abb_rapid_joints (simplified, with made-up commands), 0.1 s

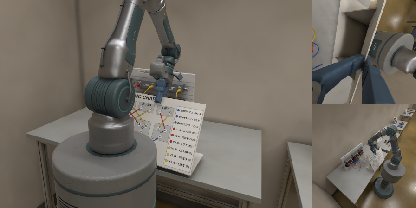R joints 0 22 116 -1 72 -90, 377 -5 276, -50 -1 -87, -87 -1 50, 2. Torso joints 254. Base. Camera -542 -455 593, 85 43 -31, 46 -89 3
MoveAbsJ [0.3,21.6,116.0,-0.8,72.2,-90.4], v10, fine, tool0;
g_MoveTo 2.2;
Set_torso [253.9];
Set_base [0.0,0.0,0.0];

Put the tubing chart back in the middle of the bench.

MoveAbsJ [-2.7,23.5,115.7,3.2,70.6,-85.6], v300, fine, tool0;
g_MoveTo 0.1;
Set_base [0.0,0.1,0.0];
